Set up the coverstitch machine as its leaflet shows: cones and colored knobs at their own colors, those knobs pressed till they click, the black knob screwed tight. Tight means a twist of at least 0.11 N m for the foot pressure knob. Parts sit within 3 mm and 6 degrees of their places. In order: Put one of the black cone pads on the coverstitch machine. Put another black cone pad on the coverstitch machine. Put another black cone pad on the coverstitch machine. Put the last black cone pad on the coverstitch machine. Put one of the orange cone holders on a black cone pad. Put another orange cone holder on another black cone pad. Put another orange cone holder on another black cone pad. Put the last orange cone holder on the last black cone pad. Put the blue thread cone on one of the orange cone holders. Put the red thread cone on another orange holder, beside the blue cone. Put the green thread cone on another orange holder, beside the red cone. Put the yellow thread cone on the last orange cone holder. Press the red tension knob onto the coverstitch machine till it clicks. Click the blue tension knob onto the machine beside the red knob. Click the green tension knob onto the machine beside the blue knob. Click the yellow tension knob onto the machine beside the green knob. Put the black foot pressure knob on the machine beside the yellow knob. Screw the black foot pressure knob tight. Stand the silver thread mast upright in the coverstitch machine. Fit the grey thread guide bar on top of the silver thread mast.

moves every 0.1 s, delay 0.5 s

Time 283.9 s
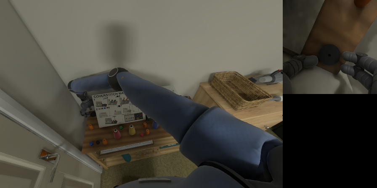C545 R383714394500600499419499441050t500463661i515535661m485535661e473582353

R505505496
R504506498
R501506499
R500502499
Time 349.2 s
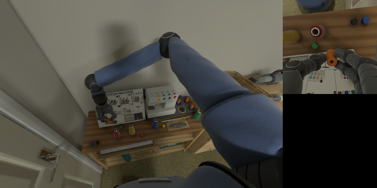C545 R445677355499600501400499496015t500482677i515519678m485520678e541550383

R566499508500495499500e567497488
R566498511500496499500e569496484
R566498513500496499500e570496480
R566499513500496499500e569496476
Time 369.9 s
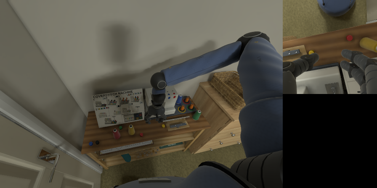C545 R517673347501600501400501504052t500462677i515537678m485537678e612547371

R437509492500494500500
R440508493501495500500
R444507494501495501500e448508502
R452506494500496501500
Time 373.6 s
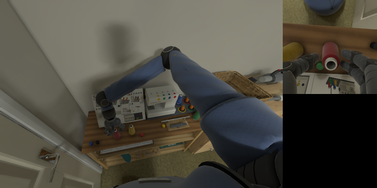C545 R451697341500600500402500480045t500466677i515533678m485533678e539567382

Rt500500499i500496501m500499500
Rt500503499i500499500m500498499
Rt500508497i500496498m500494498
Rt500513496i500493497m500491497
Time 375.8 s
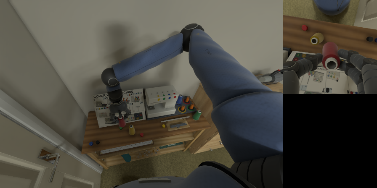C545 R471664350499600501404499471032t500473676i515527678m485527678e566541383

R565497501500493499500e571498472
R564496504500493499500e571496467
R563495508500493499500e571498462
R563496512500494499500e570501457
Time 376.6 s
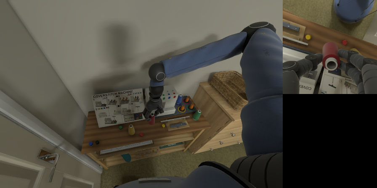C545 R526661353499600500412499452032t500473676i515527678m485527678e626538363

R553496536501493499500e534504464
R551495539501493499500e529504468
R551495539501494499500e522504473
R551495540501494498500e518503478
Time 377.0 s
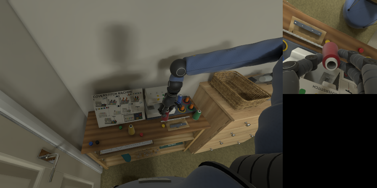C545 R552660363499600499417499444032t500473676i515527678m485527678e651539344

R550495540501494499500e514503482
R550496540501494499500e509502487
R550496541501494499500
R548497542501494499500
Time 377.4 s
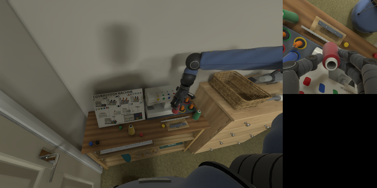C545 R574659379499600499423499436032t500473676i515527678m485527678e663540330

R546499544501495499500
R541506545501496498500e492500512
R533512546502496498500e486499519
R522516543502497499500
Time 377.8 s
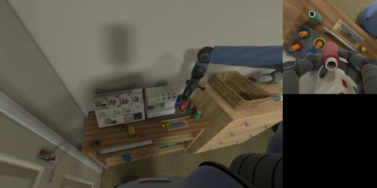C545 R594658394499600499429499430032t500473676i515527678m485527678e667540325

R512518536501498499500
R504517528501498499500
R498515521
R496509512502499499500
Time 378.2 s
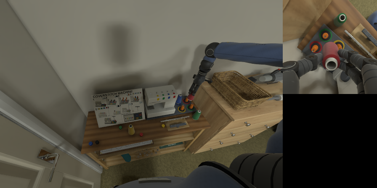C545 R613660414499600498434498425032t500473676i515527678m485527678e667541325

hold
R498498500
hold
hold
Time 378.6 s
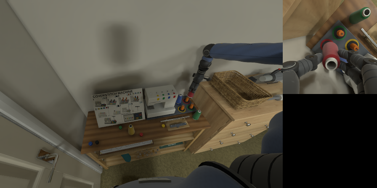C545 R619668429500600498437498422032t500473676i515527678m485527678e658542336

hold
hold
R498497499
hold
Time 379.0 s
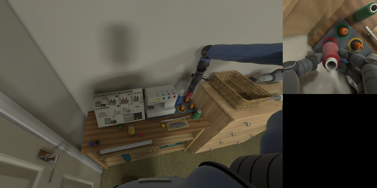C545 R618670430500600500438500422032t500473676i515527678m485527678e657543337

hold
hold
R500505500
R500513501500500501500
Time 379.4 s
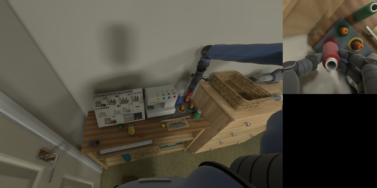C545 R618670430500600500438500422032t500473676i515527678m485527678e657543337

R500520500499500501500
R500522500e493510509
R500523499e492509509
R500522499
R500519498t500511497i500491497
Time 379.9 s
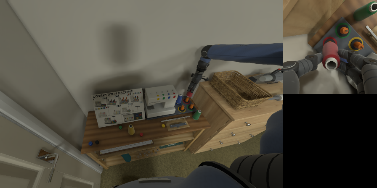C545 R618671431500600500438500422032t500473676i515527678m485527678e656544338

R499514499
R499511498
R499509498
hold
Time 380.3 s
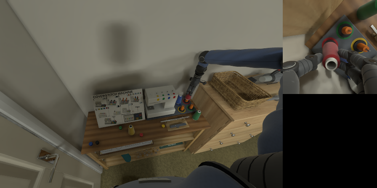C545 R618682431499600499438498422032t500473676i515527678m485527678e654548341

R499499499
hold
hold
Rt500508497i500494498m500493498
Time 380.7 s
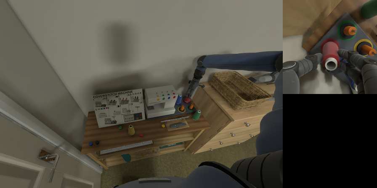C545 R618690431499600499438499422032t500473676i515527677m485527678e653552342

Rt500503499i500498499m500498499
Rt500499500i500501500m500501500
Rt500498500i500502500m500502500
Rt500497500i500503500m500503500
R499499499t500496500i500504500m500504500
Rt500492500i500508500m500507500
Ri500505500
hold
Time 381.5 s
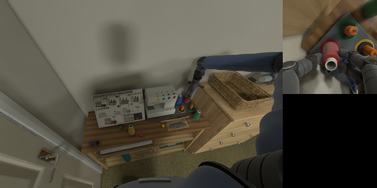C545 R618691431499600499438499422036t500471676i515529677m485529678e653552342

Ri500501501
R499496498
R499487498
R500475498
R500462495500501500500
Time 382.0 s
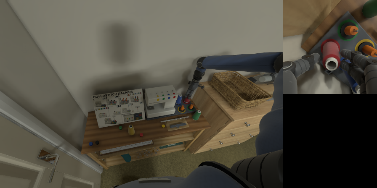C545 R618691431499600499438499422049t500464677i515535677m485535678e653552342

R501455487500504500500e511484487
R504456470500512500500e522486474
R506464453500519500500e532494461
R505483441500525500500e533504457
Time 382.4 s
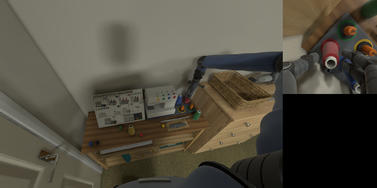C545 R618688431499600499438499422052t500462676i515537678m485537678e653551341

R503504437499528500500e529510459
R505520441499528500500
R508526449499525500500
R510526457499520500500
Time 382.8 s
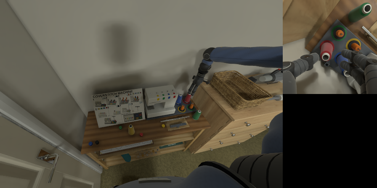C545 R620670422499600500429500430052t500462676i515537678m485537678e661544333

R510523465499514500500
R508518474499508500500
R506513481
R503506490500501501500
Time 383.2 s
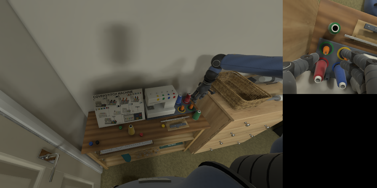C545 R622674399500600501407501463052t500462676i515537678m485537678e674548315

hold
hold
hold
R499507497
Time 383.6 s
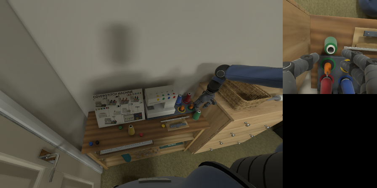C545 R626683386501600500402501480052t500462676i515537678m485537678e680553305

R498517496
R499522497
R499521498
R499518498
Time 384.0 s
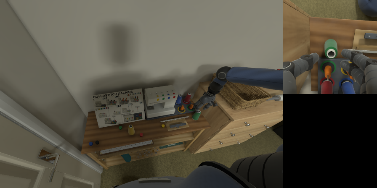C545 R626685384500600500402500480052t500462676i515537678m485537678e681553302

R499514498
R499507499
hold
hold
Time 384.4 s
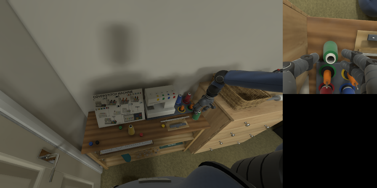C545 R626692383500600500402500480052t500462676i515537678m485537678e680555305

hold
Rt500505500i500494500m500495500
hold
Rt500505500i500494500m500495500
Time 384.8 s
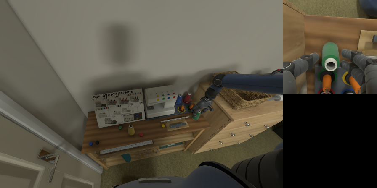C545 R626698383500600500402500480052t500462676i515537678m485537678e679556306

Rt500505500i500494500m500495500
Rt500505500i500494500m500495500
Rt500505500i500494500m500495500
Rt500501500i500494500m500495500
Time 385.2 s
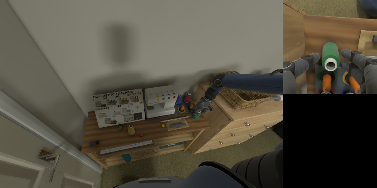C545 R626698383500600500402500480044t500466676i515532678m485533678e679556306

Rt500502499i500497499m500498499
Rt500507498i500495498m500496499
Rt500513496i500492497m500493498
hold
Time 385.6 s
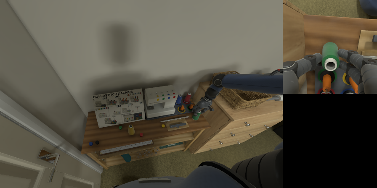C545 R626698383500600500402500480035t500471677i515527679m485529678e679556306

Rt500512496i500490497m500491498
R499494499
R499488499
R497479500500502500500
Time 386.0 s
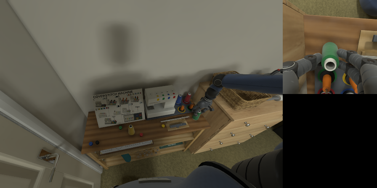C545 R626698383500600500402500480032t500472676i515525678m485527678e679556306

R494471503500504499500
R491462509500508499500
R487456516499512500500
R488458524499514500500
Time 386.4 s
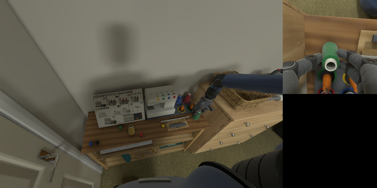C545 R626697383500600500402500480031t500472676i515525678m485527678e679556306

R494466533499514500500e488489522
R499478536500513500500e485490526
R501487535500510500500
R501494528500507500500
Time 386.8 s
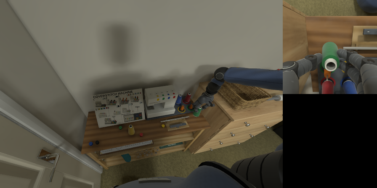C545 R624684386500600501401500489031t500472676i515525678m485527678e680554305

R501497522500505499500
R500497514
hold
hold
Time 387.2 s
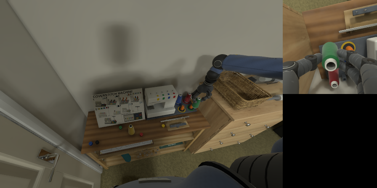C545 R622671402499600500401499510031t500472676i515525678m485527678e674549315

hold
hold
hold
hold
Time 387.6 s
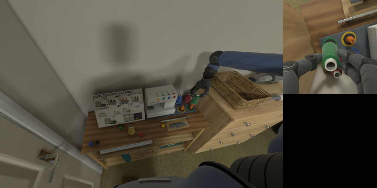C545 R622671409500600499401500515031t500472676i515525678m485527678e671549320

R500498499
hold
hold
R499498498
R499499498
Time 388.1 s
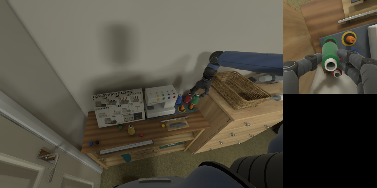C545 R622671409500600500401500515031t500472676i515525678m485527678e671549320

R499505498501501501500
R499512498502501502500
R499518498
R499521498
R498522499
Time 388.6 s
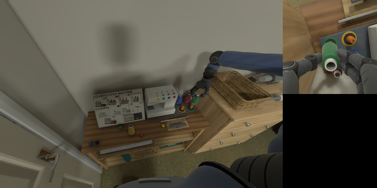C545 R623671409500600500401500515031t500472676i515525678m485527678e671549320

R499520499e496504507
R499518498
R499514499
R499511498
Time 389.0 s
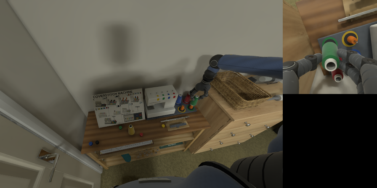C545 R622678408499600501401498515031t500472676i515525678m485527678e672551319

R499507499
R499503499
hold
R499498499
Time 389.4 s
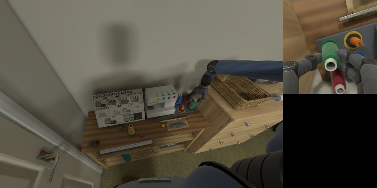C545 R623688408499600501401499515031t500472676i515525678m485527678e670553322

hold
Rt500508498i500493498m500493498
Rt500503499i500497499m500498499
Rt500499500i500501500m500501500
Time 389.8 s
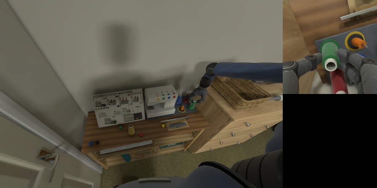C545 R622690408499600501401498515031t500472676i515525678m485527678e669554322

Rt500498500i500502500m500502500
Rt500497500i500503500m500503500
Rt500496500i500504500m500504500
Rt500492500i500510500m500508500
Rt500494500i500508500m500506500
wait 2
R499496499
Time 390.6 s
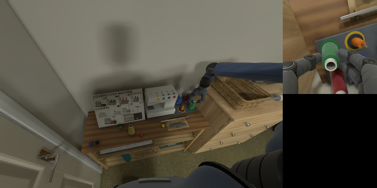C545 R622690408498600501401498515037t500469676i515528678m485530678e669554322

R499487499
R499476498
R499464496500499500500
R495460491
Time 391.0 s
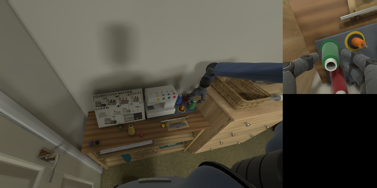C545 R622690408498600501401498515051t500462676i515537679m485536678e669554322

R479471477500498500500e507493489
R462488461e503498493
R454498453499497499500e503500496
R452500453499496500500e499502500
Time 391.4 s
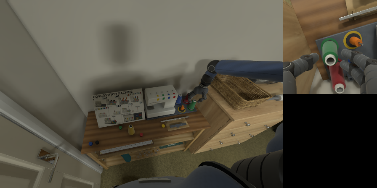C545 R622684408498600502401498515052t500462676i515537679m485536678e670553321

R451501453499496500500e500502502
R451502453499496500500e497503506
R452501453499496501500e494503509
R452501453499496501500e492502512
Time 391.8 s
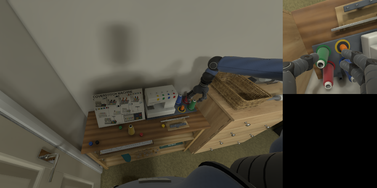C545 R612674397499600502401499513052t500462676i515537679m485536678e674550316

R451501454499496501500e488500518
R449501456499495500500
R446501460499495500500
R442501465499495500500
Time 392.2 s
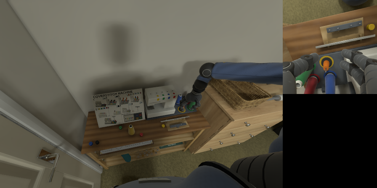C545 R592676378500600502400500507052t500462676i515537679m485536678e673551317

R439501471499495500500e457503548
R438501478499495501500e450502551
R438501486499495501500e446501549
R440502492499496500500
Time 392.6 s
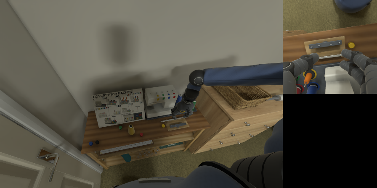C545 R568676357500600502400500499052t500462676i515537679m485536678e664551331

R439499498499496500500
R438501501499496500500e439504538
R436502503500496501500e439503533
R435502504500496501500e438505528
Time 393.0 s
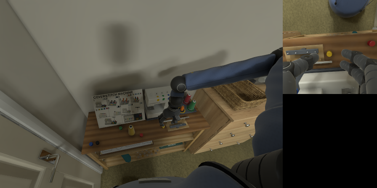C545 R543677348500600501400500492052t500462676i515537679m485536678e641552354

R437503503500496500500e439508524
R441504502500497500500e444509519
R448506500500498501500e453510513
R457507499e461508509
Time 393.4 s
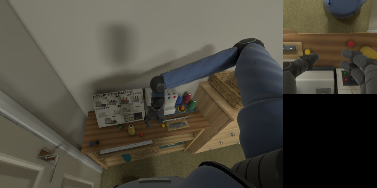C545 R520678348501600500401501487052t500462676i515537679m485536678e620553367

R467507498501499501500
R476507497
R486503497
R494501498500499500500
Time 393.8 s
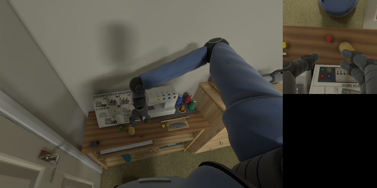C545 R492681350501600500402501482052t500462676i515537679m485536678e586557380

hold
hold
R499505498
R498512497
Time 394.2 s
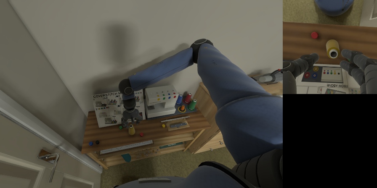C545 R481684349500600500402500481052t500462676i515537679m485536678e574559382

R498517497
R499518498
R499517499
R499515498
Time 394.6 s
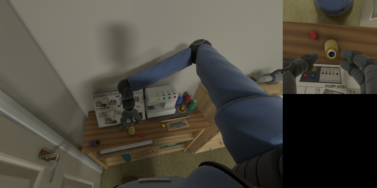C545 R481684349500600500402500480052t500462676i515537679m485536678e574559382

R499511498e502508499
R499509499e501506499
R499505499e503502500
Re504502500
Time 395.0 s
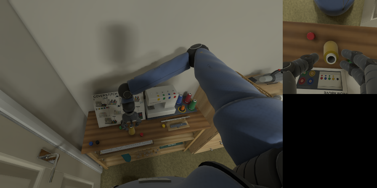C545 R481693349501600500402501480052t500462676i515537679m485536678e573566382

hold
hold
Rt500504501i500495500m500495500
Ri500494500
